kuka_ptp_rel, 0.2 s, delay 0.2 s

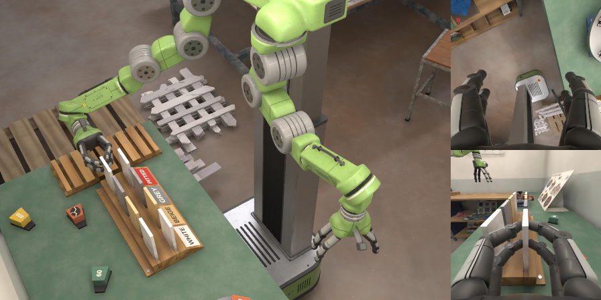R joints 21 14 40 14 125 -135 24, 519 -113 134, 0 99 -13, 100 0 1, 3, tips 18 -10 146, 18 9 146, -18 9 146, -18 -10 146. L joints 82 -27 95 47 67 -155 140, 136 578 217, 0 0 -100, 91 -41 0, 126, tips 18 74 147, 18 -74 147, -18 -74 147, -18 74 147. Torso joints 813. Base. Camera 776 1119 1447, -34 -59 -73, -85 53 -4

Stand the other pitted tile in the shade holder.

R: PTP_REL {A1 0.08, A2 -1.07, A3 0.97, A4 1.18, A5 0.70, A6 -0.62, A7 1.48}
R: GRIP(0.0)
R: SET_thumb({thumb_x 0.0, thumb_y -15.8, thumb_z 10.9})
R: SET_index({index_x 0.0, index_y 21.2, index_z 17.0})
R: SET_middle({middle_x 0.0, middle_y 23.0, middle_z 18.0})
R: SET_ring({ring_x 0.0, ring_y -22.0, ring_z 16.0})
L: PTP_REL {A1 0.01, A2 -0.02, A3 0.77, A4 -0.60, A5 0.37, A6 -0.41, A7 0.35}
SET_torso({t1 -3.0})
